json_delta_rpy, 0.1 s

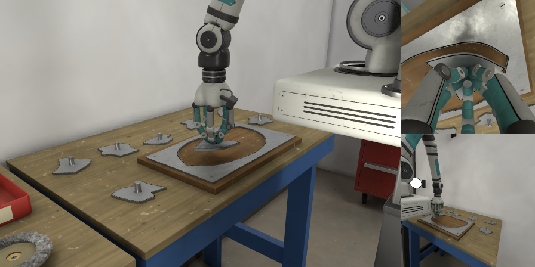R 385 126 83, 0 0 -100, 98 21 0, 8, tips 0 -14 146, 11 -4 147, 6 9 147, -7 10 147, -13 -5 146. Base. Camera -162 757 380, 65 -69 -32, -73 -68 -1

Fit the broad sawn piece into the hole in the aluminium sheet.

{"arm": {"position": {"x": 0.1, "y": 5.3, "z": -3.5}, "rotation": {"roll": 0.0, "pitch": 0.0, "yaw": -0.8}, "grip": 0.00}}
